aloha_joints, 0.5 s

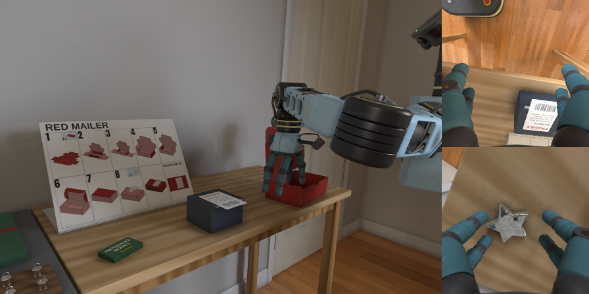R joints 86 16 -92 38 89 -85 -94, 632 -190 30, 0 -1 -100, -45 89 0, 66, tips 19 -41 131, 19 41 131, -19 41 131, -19 -41 131. L joints 118 86 -105 132 100 -98 -44, 342 309 141, -1 0 -100, 0 100 0, 112, tips 18 66 131, 19 -66 131, -19 -66 131, -19 66 131. Torso joints 572. Base. Camera 11 989 361, 62 -77 -18, -78 -63 4
[2.060, 1.507, -1.841, 2.310, 1.747, -1.712, -0.761, 1.00, 0.018, 0.066, 0.131, 0.019, -0.066, 0.131, -0.019, -0.066, 0.131, -0.019, 0.066, 0.131, 1.494, 0.271, -1.598, 0.671, 1.558, -1.484, -1.634, 0.59, 0.019, -0.041, 0.131, 0.019, 0.041, 0.131, -0.019, 0.041, 0.131, -0.019, -0.041, 0.131, 0.572, 0.000, 0.000, 0.000]

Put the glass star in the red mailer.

[2.061, 1.506, -1.840, 2.310, 1.748, -1.713, -0.760, 1.00, 0.018, 0.065, 0.131, 0.019, -0.066, 0.131, -0.019, -0.066, 0.131, -0.019, 0.066, 0.131, 1.468, 0.265, -1.594, 0.654, 1.551, -1.457, -1.646, 0.59, 0.019, -0.040, 0.131, 0.019, 0.041, 0.131, -0.019, 0.041, 0.131, -0.019, -0.041, 0.131, 0.572, 0.000, 0.000, 0.001]
